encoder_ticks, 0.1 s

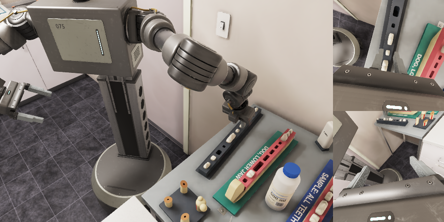R joints 62 41 -50 129 -65 23 -101, 355 -71 252, -31 79 -52, 95 28 -15, 110. L joints 102 26 118 124 36 -6 98, 154 613 79, -30 17 -94, 50 87 0, 28. Torso joints 756. Base. Camera 874 498 764, -72 -18 -66, -20 98 -5
2751,2520,1477,3512,1304,2313,903,110,3209,2342,3387,3461,2461,1981,3162,28,756,0,0,2048

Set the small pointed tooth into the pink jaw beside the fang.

2751,2520,1477,3512,1303,2313,903,110,3205,2343,3391,3458,2461,1979,3164,28,756,0,0,2048
